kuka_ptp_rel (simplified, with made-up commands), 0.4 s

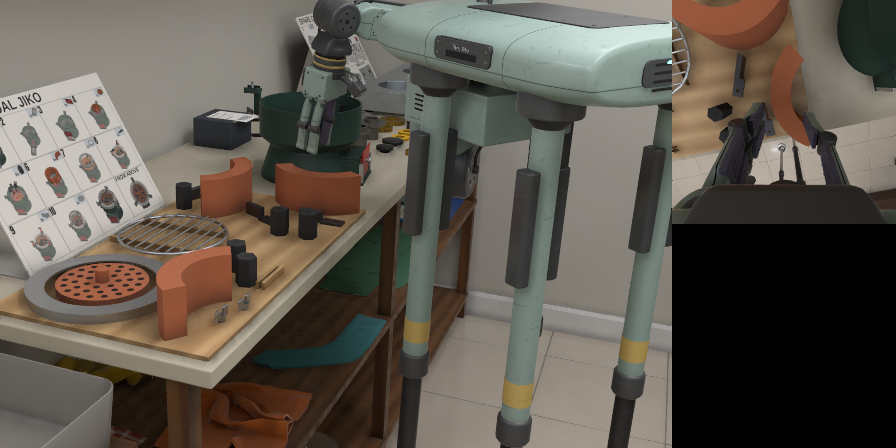R joints 56 114 -48 135 128 -95 67, 478 116 163, 15 5 -99, 39 -92 1, 50. Torso joints 601. Base. Camera -934 1023 606, 78 -53 -35, -55 -83 3

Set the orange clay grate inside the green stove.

PTP_REL {A1 -26.21, A2 0.05, A3 -7.80, A4 -4.47, A5 -4.82, A6 -1.52, A7 16.69}
